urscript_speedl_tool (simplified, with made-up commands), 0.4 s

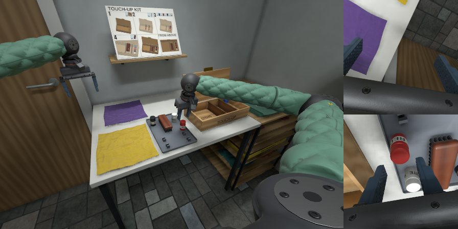R 66 423 644, -9 98 18, -90 0 -44, 46. L -433 274 634, 0 100 0, -82 0 -57, 110. Base. Head -35 32. Camera 521, 0 54 84, 100 0 0

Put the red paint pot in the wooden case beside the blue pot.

right: speedl(in_tool([0.007, 0.001, 0.051, 0.00, 0.00, 0.00]), a=5)
right: rq_move(149)
left: speedl(in_tool([0.001, 0.000, -0.001, 0.00, 0.00, 0.00]), a=5)
left: rq_move(0)
set_base([0.000, 0.000, 0.000])
set_head([0.00, 0.00])
